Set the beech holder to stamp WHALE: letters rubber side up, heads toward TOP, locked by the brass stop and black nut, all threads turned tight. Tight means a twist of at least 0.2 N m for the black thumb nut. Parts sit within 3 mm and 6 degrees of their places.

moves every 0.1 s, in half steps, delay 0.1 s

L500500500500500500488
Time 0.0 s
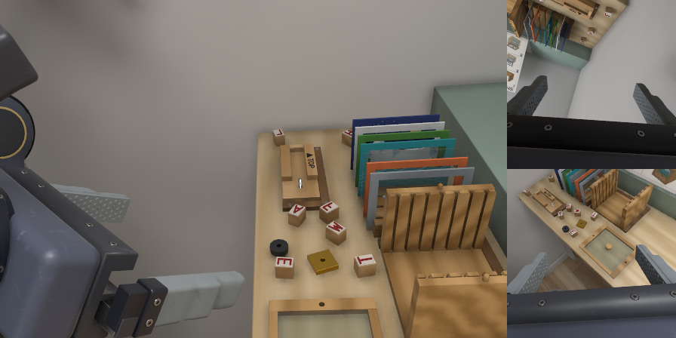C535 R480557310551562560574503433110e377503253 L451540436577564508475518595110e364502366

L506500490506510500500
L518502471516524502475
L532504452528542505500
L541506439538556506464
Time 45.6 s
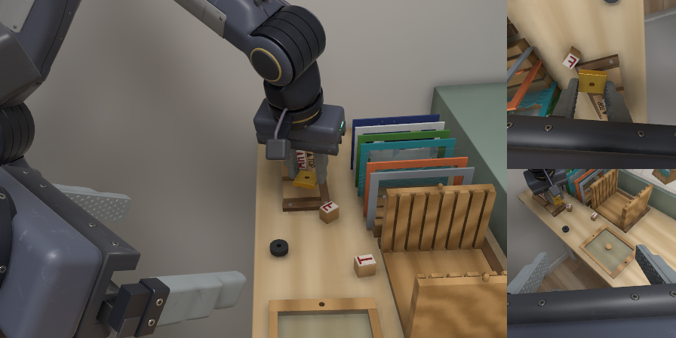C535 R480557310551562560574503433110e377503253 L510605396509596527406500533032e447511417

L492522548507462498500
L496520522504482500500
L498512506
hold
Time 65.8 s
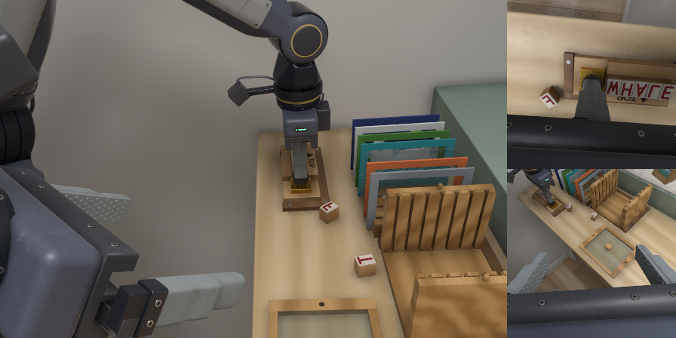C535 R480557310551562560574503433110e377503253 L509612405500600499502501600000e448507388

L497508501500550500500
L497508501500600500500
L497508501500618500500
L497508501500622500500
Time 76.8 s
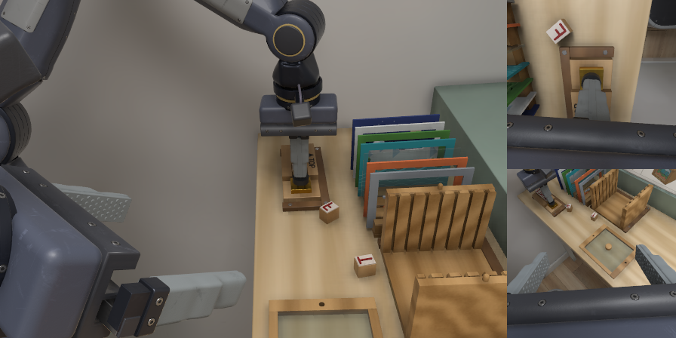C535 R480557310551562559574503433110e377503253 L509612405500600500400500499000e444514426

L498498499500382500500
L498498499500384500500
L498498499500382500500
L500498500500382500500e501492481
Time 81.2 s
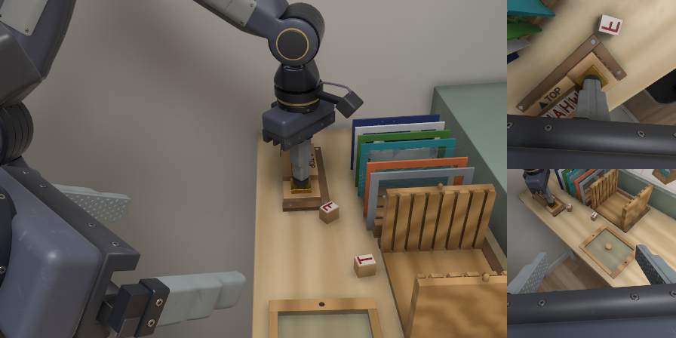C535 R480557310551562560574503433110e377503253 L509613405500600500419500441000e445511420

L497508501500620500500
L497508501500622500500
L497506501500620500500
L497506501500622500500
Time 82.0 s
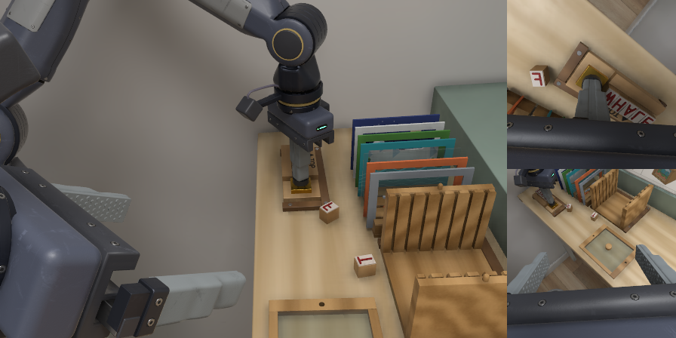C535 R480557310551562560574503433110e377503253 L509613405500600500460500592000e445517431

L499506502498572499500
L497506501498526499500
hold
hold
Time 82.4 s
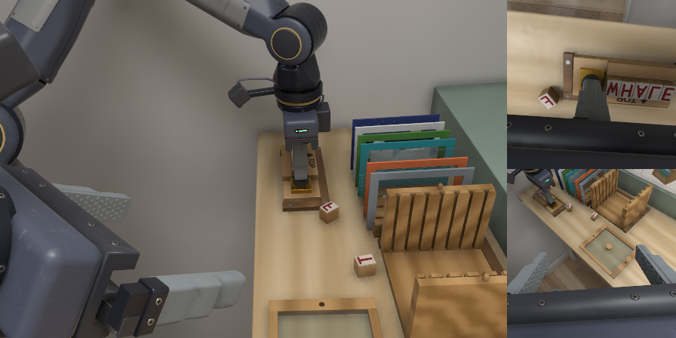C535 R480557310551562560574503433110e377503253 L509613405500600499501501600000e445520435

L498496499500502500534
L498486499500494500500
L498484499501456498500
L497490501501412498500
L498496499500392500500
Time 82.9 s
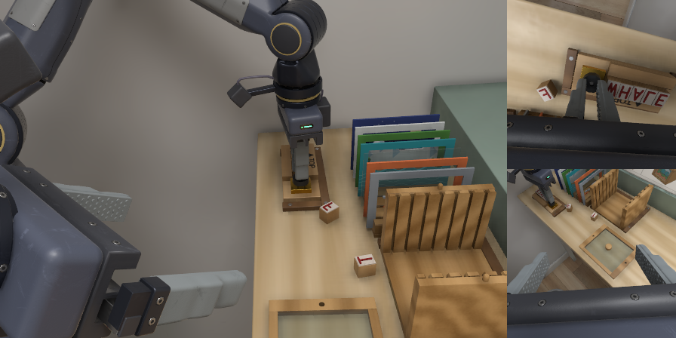C535 R480557310551562559574503433110e377503253 L509611405500600500477500597020e444519434

L499498497500392500500
L499498497500390500500
L499498497500390500500
L499498497500388500500
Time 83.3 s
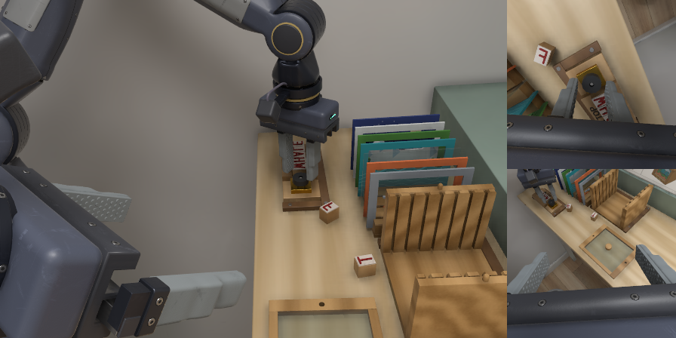C535 R480557310551562559574503433110e377503253 L509611405500600500408500539034e444514428

L501498498500388500500
L501498498500390500500
L500500500500396500500
L500512500500438500500
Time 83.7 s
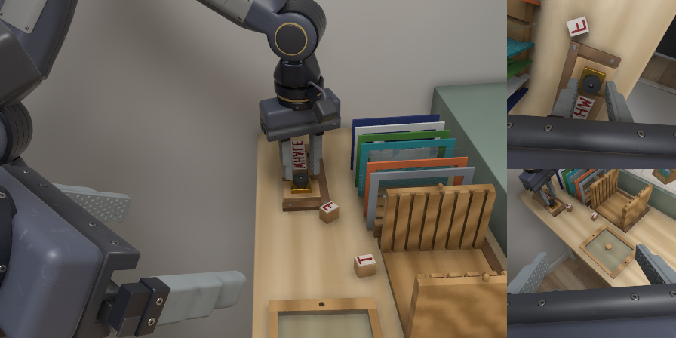C535 R480557310551562559574503433110e377503253 L509611404500600500406500467034e444512424

L500522500500478500500
L497520501
L497508501500502500466
L498502499
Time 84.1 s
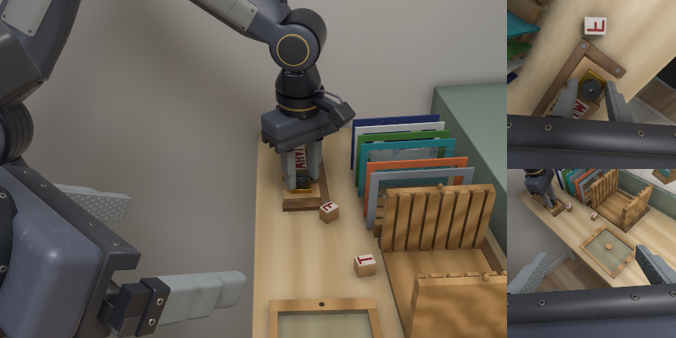C535 R480557310551562559574503433110e377503253 L509615404500600500413500450034e446513422

hold
hold
hold
hold
L497498501500504500500
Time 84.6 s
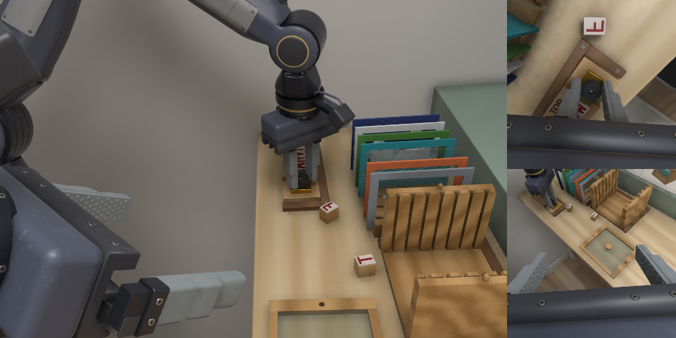C535 R480557310551562560574503433110e377503253 L509615404500600500413500451026e446513422

L497498501500534500500
L498498499500564500500
L498498499500578500500
L498498499501576498500
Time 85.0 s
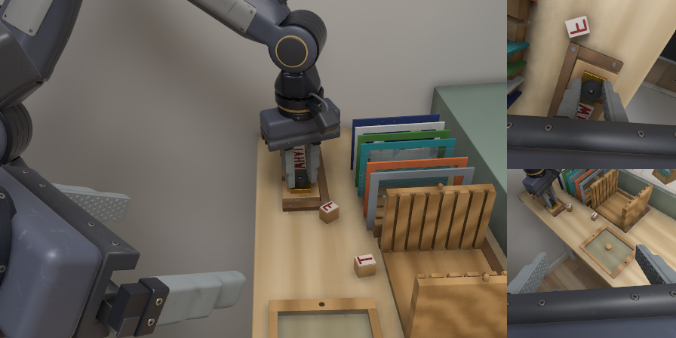C535 R480557310551562560574503433110e377503253 L509615404499600500402499480026e446514423

L497498501501548498500
hold
L498498499500502500500
hold
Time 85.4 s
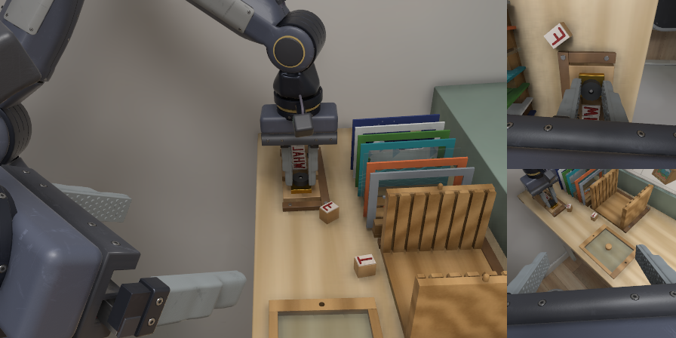C535 R480557310551562560574503433110e377503253 L509615404500600500400500509025e446515426

L498498499500506500500
L497498501500532500500
L497498501500560500500
L497498501498572499500
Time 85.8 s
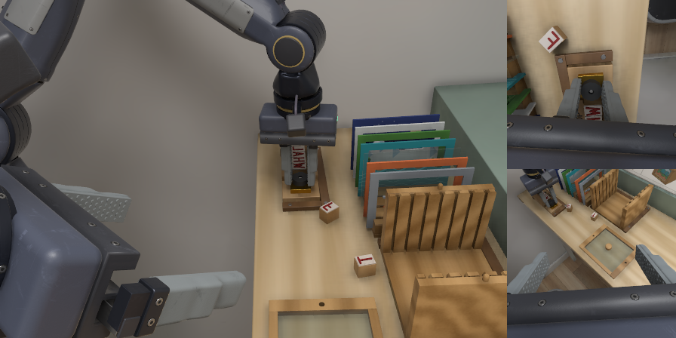C535 R480557310551562560574503433110e377503253 L508615404500600500403500524025e446515426

L498498499498570499500
L498500499501544498500
hold
L498500499500504500500
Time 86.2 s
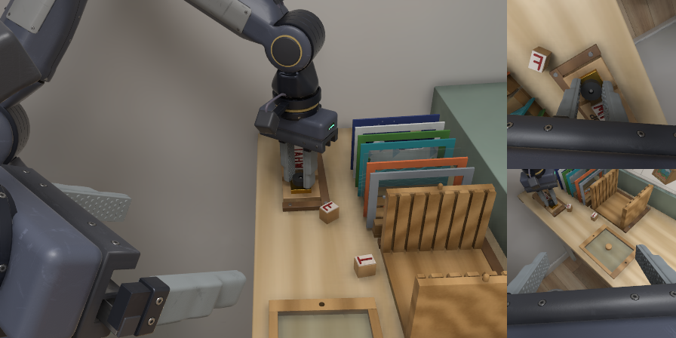C535 R480557310551562560574503433110e377503253 L508615404500600500420500560026e446516429

hold
hold
L500500500500500500510
L500500500500500500508
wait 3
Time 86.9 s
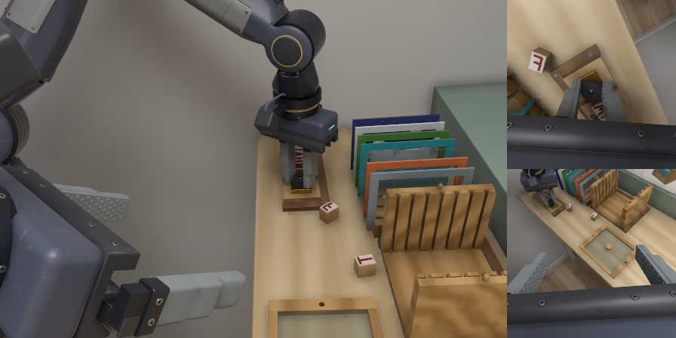C535 R480557310551562559574503433110e377503253 L508615404500600500420500560026e446517429

L497498501
L496498500500494500500
L498498499500456500500
L501498498500418500500
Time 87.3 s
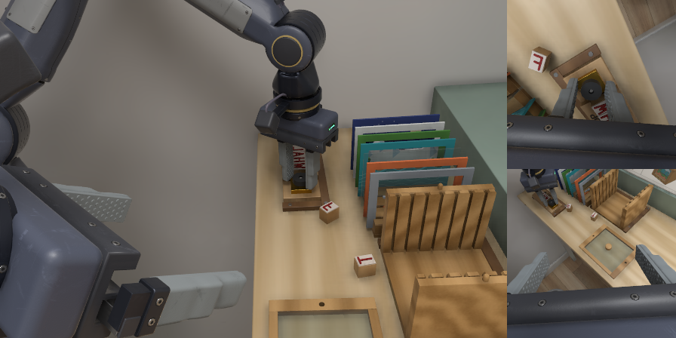C535 R480557310551562559574503433110e377503253 L508615404500600500419500559034e446516429

L501498498500402500500
L502498501501398498500e502492484
L502498501501400498500
L500498500500406500466
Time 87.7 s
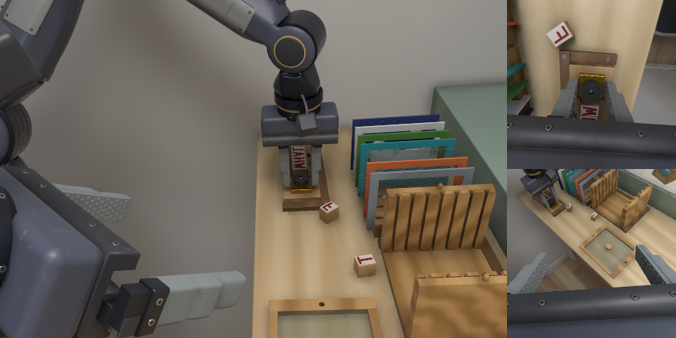C535 R480557310551562559574503433110e377503253 L509615404500600500400500494034e446514425

L500498500500442500500
hold
L499498502500498500500
hold
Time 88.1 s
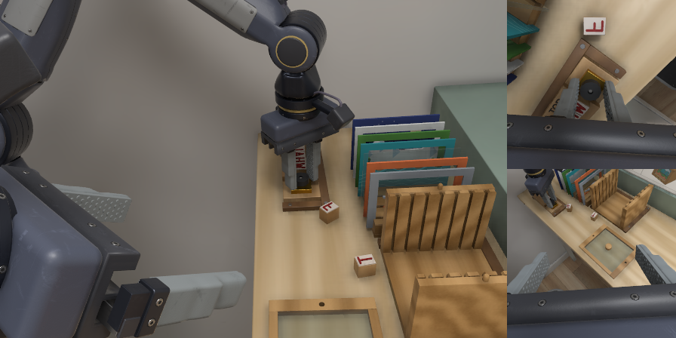C535 R480557310551562559574503433110e377503253 L509615404500600500413500451026e446513422

hold
L498498499500506500500
L498498499500534500500
L498498499498566499500
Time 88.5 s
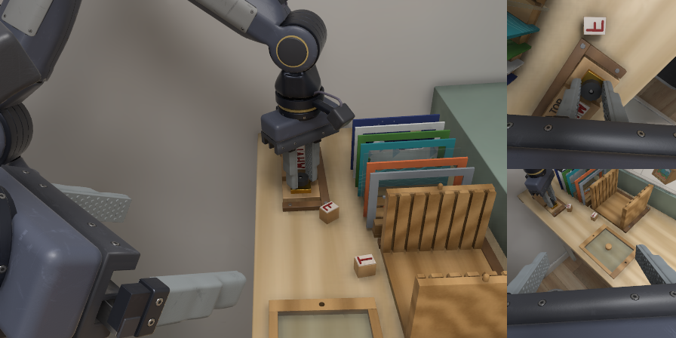C535 R480557310551562560574503433110e377503253 L509615404500600500411500455026e446513423

L497498501500578500500
L496498500500576500500
L497500501501546498500
L497500501501516498500
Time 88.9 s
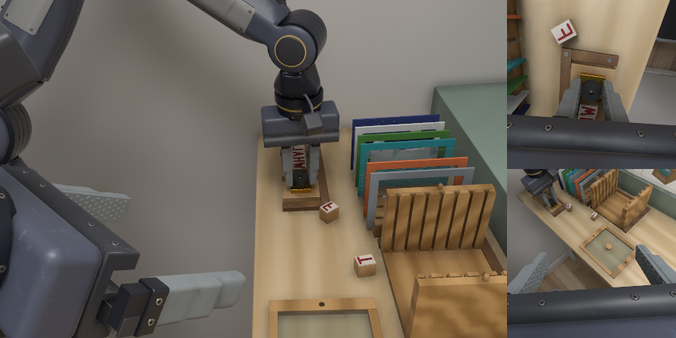C535 R480557310551562560574503433110e377503253 L509615404500600500400500502027e446515426

hold
hold
L498500499500532500500
L497500501500562500500
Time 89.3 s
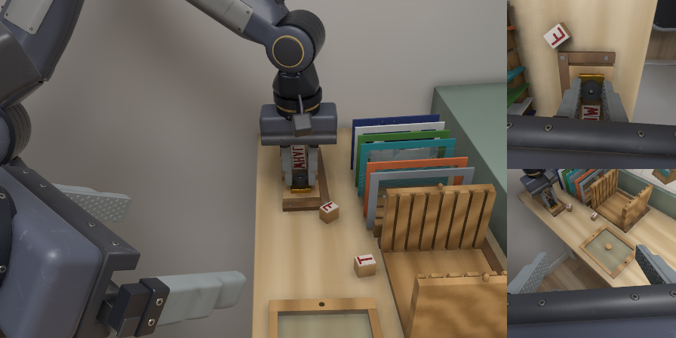C535 R480557310551562560574503433110e377503253 L508615404500600500400500509026e446515426

L497498501500574500500
L497498501500568500500
L498498499500544500500
hold
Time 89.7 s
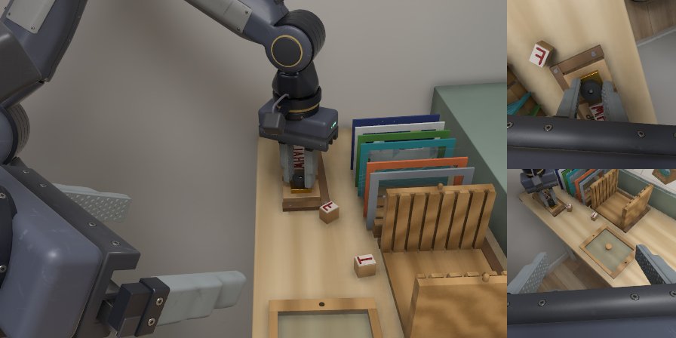C535 R480557310551562560574503433110e377503253 L508615404500600500417500555027e446517429

hold
L498498499498500499510
L498498499498500499508
hold
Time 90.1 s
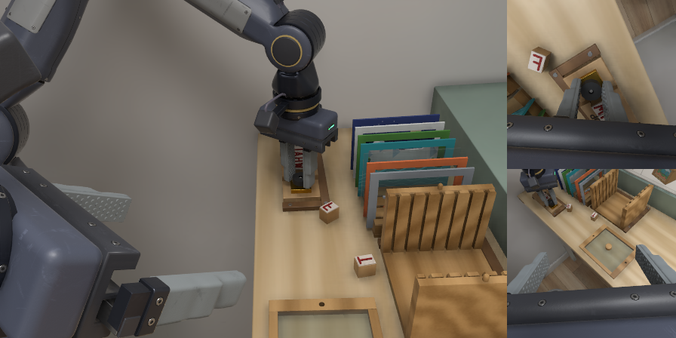C535 R480557310551562560574503433110e377503253 L508615404500600500420500560026e446517430

hold
L498500499501494498500
L500500500500458500500
L501498498500418500500
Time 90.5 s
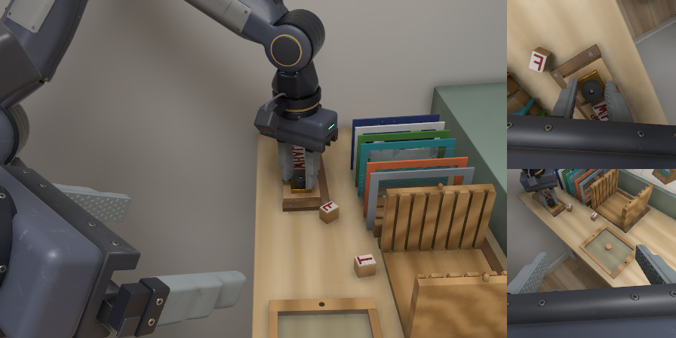C535 R480557310551562559574503433110e377503253 L508615404500600500419500559034e445517430

L503498499500400500500
L500498500500400500500
L500498500500400500500
L500498500500404500466
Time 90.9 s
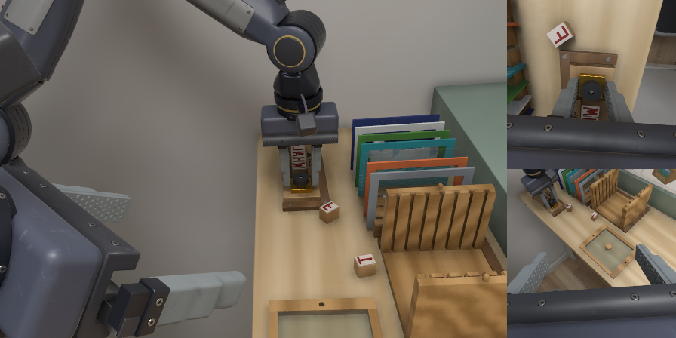C535 R480557310551562559574503433110e377503253 L509615404500600500400500494034e446514425

L502498501500440500500
L499498502500480500500
hold
L497500501500500500500
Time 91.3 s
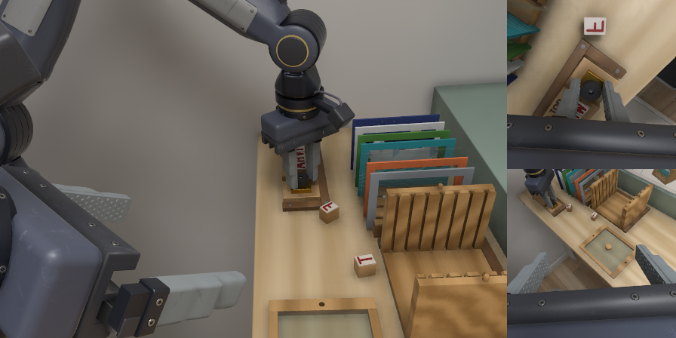C535 R480557310551562559574503433110e377503253 L509615404500600500413500450026e446513422

hold
L498500499500506500500
L498500499500534500500
L496500499500564500500
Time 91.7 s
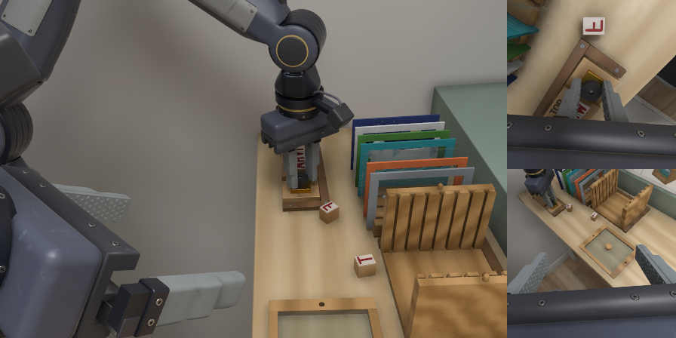C535 R480557310551562560574503433110e377503253 L509615404500600500411500455026e446513422

L496500500500578500500
L497498501500576500500
L499498502501548498500
L500498500501518498500
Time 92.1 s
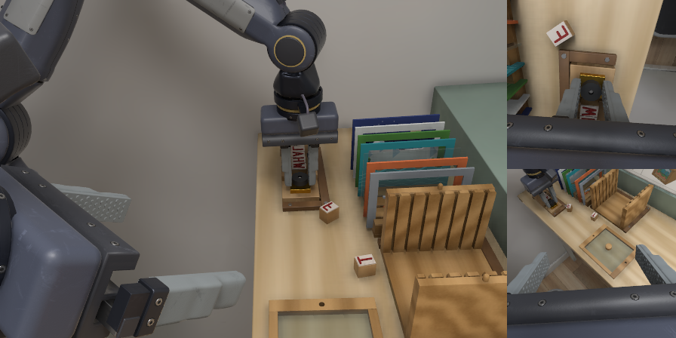C535 R480557310551562560574503433110e377503253 L508615404499600500400499506026e446515425

hold
hold
L500498500500500500510
hold
hold
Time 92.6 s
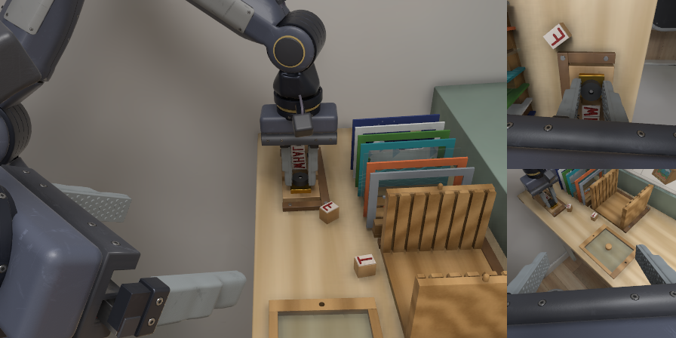C535 R480557310551562559574503433110e377503253 L509615404500600500400500509026e446515426

hold
L497496501
L497478501
L496456500499500497500
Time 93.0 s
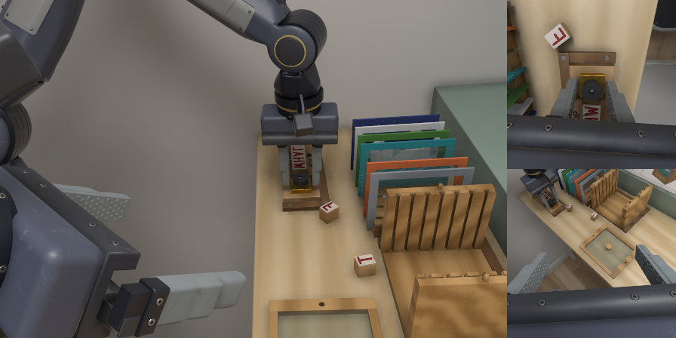C535 R480557310551562559574503433110e377503253 L509615404500600500400500509036e446515426

L488436497500500489500
L477430498503500482500
L469438496504500474500
L467446496504500469500
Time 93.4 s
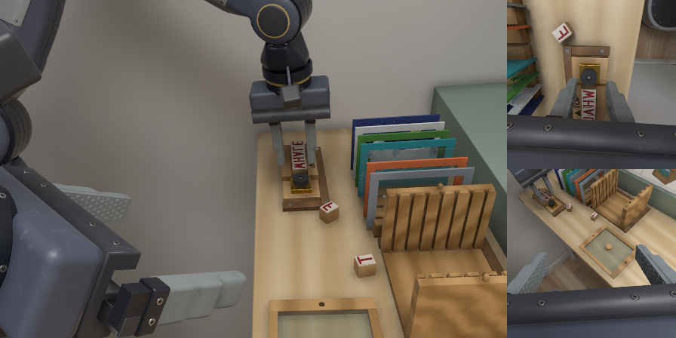C535 R480557310551562560574503433110e377503253 L506603404507600501401507509036e436508425

L467452496503500471500
L473454498501500477500
L481460499500500485500
L489468500501500492500
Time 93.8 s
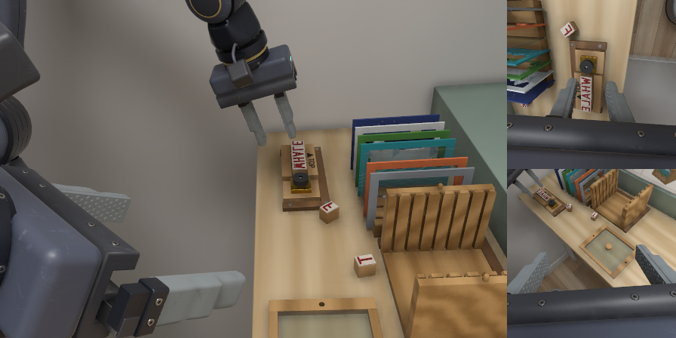C535 R480557310551562560574503433110e377503253 L500592403528596503404528510036e418499424

L496482500501500496500
hold
hold
L507520503494488509478
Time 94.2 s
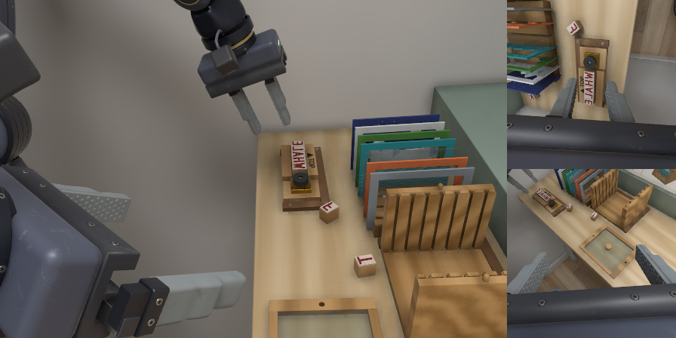C535 R480557310551562560574503433110e377503253 L499588403532595503406532510036e413498423

L517542505489472517500
L530554505487452527500
L536554506487440534500
L535560505489446532500
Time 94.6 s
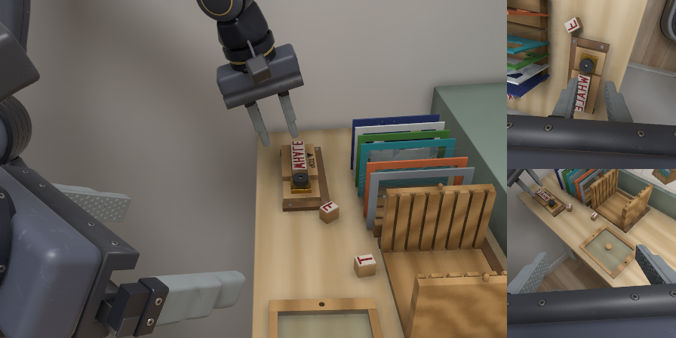C535 R480557310551562559574503433110e377503253 L503595404520598502403520488025e425502424

L526562506494460526500
L512554503497478512500
L502542501499492502500
L497522501
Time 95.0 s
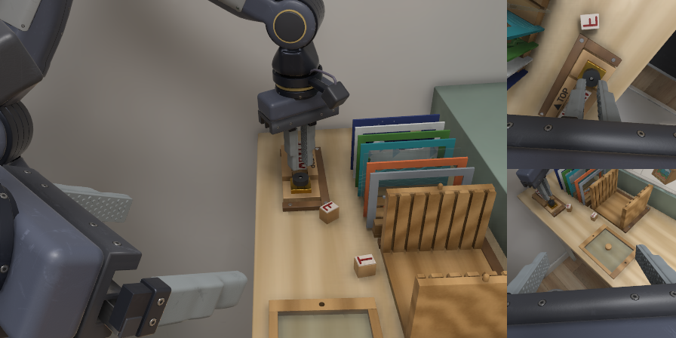C535 R481557310551562559574503433110e377503253 L509609405500600500410500457014e443511423

L497506501
hold
hold
L500502500
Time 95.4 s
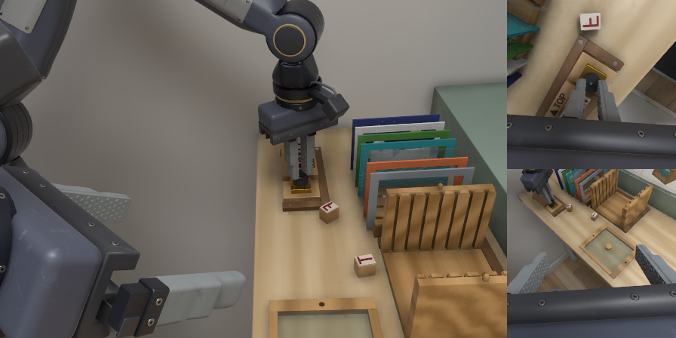C535 R480557310551562559574503433110e377503253 L509612405500600500410500456014e444512423

L500506500
L500512500
L498518499501502503500
L497520501
